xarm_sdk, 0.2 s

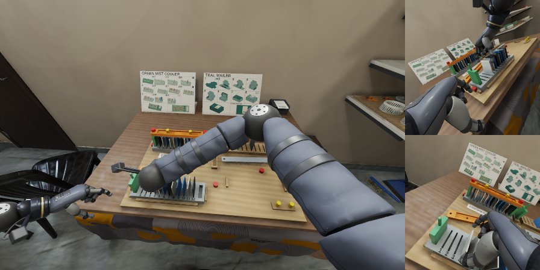R 489 118 914, 8 29 -95, 97 -26 0, 47, tips 15 4 124, 15 89 125, 6 43 74, -10 40 65, -22 40 57. L 436 316 882, 2 -43 -90, -69 65 -32, 47, tips 15 -4 124, 15 -88 126, 6 -43 74, -10 -40 66, -22 -39 59. Base. Head -10 41. Camera 133 -14 1433, 74 -13 -66, -18 -98 0
right.set_servo_cartesian([488.7, 117.5, 913.8, -180.0, -17.3, 75.1])
right.set_gripper_position(412)
right.move_thumb(14.6, 4.3, 124.4)
right.move_index(15.0, 88.5, 125.3)
right.move_middle(6.0, 43.2, 73.7)
right.move_ring(-9.7, 40.4, 65.0)
right.move_little(-21.9, 39.5, 57.1)
left.set_servo_cartesian([435.8, 315.5, 881.8, -160.2, -16.3, -139.2])
left.set_gripper_position(412)
left.move_thumb(14.6, -4.4, 124.4)
left.move_index(14.5, -88.4, 125.5)
left.move_middle(6.2, -43.4, 74.0)
left.move_ring(-9.9, -40.2, 65.9)
left.move_little(-21.6, -39.2, 59.4)
base.move(0.0, 0.0, 0.0)
head.move(-10.2, 41.3)

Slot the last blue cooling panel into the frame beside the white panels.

right.set_servo_cartesian([495.4, 100.0, 939.7, -179.9, -17.6, 75.1])
right.set_gripper_position(415)
right.move_thumb(14.6, 4.2, 124.4)
right.move_index(15.0, 88.5, 125.2)
right.move_middle(6.0, 43.3, 74.3)
right.move_ring(-9.7, 40.3, 65.8)
right.move_little(-21.3, 39.5, 58.1)
left.set_servo_cartesian([435.6, 315.3, 882.0, -160.2, -16.3, -139.2])
left.set_gripper_position(413)
left.move_thumb(14.5, -4.5, 124.4)
left.move_index(14.6, -89.2, 125.5)
left.move_middle(6.2, -43.8, 73.5)
left.move_ring(-9.9, -40.2, 65.5)
left.move_little(-21.4, -39.2, 59.4)
